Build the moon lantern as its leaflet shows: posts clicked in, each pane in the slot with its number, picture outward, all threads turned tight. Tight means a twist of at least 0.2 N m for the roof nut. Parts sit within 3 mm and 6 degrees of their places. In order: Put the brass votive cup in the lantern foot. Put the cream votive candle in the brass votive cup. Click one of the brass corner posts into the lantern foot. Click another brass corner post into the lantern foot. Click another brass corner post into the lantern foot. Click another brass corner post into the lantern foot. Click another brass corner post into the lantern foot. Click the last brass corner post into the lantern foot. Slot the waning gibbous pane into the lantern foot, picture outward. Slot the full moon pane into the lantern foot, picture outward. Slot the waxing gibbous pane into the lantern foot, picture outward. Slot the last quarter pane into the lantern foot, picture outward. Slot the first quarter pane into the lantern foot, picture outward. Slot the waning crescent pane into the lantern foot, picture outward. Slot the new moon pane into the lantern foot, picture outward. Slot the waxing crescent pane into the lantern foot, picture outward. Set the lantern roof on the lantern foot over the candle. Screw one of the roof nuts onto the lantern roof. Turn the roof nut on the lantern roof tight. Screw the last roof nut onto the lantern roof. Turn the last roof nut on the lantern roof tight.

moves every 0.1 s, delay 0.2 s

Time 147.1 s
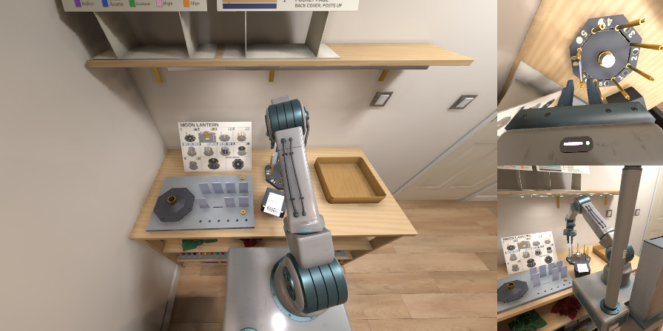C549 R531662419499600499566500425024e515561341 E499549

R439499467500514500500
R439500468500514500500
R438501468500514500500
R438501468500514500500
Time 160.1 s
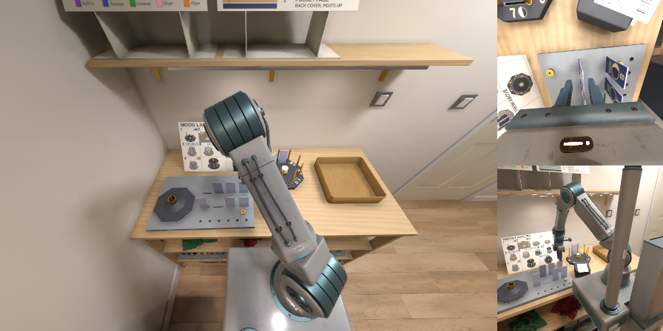C549 R491675374500600498500498400030e488550318 E499549

R500518500
R500512500
hold
hold
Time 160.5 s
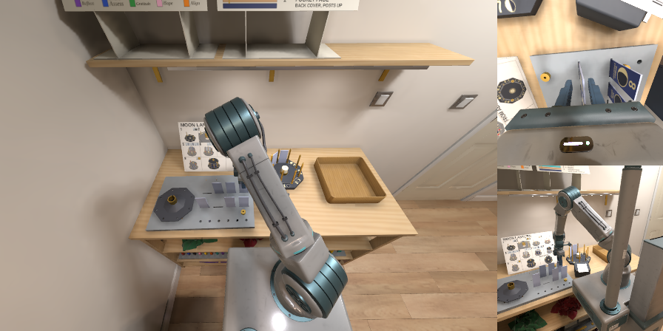C549 R491684374500600498500498400030e487554322 E499549

hold
R501500500500500500470
hold
hold
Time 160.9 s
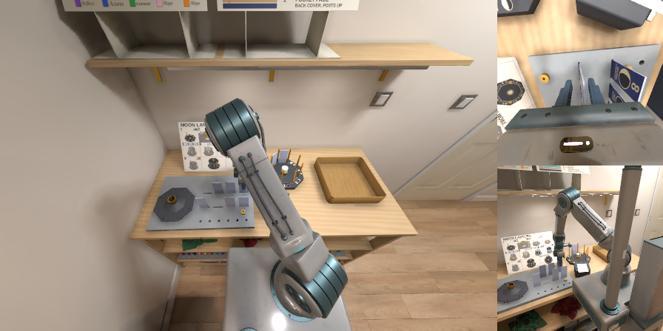C549 R491685374500600499500499400029e487554323 E499549

hold
hold
hold
R500488499
R500474499
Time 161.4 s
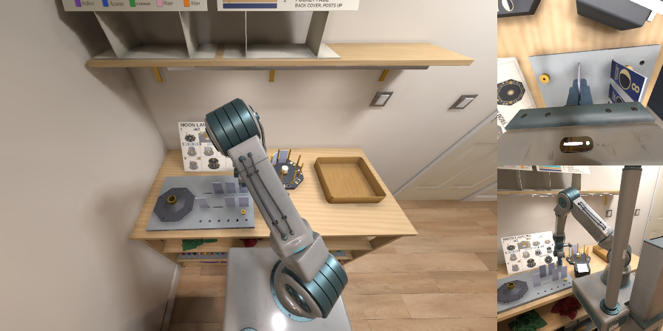C549 R491685374500600499500499400002e487554323 E499549

R503457501500501500500
R508447505500503500500
R519445512500506500500
R530450519499509500500
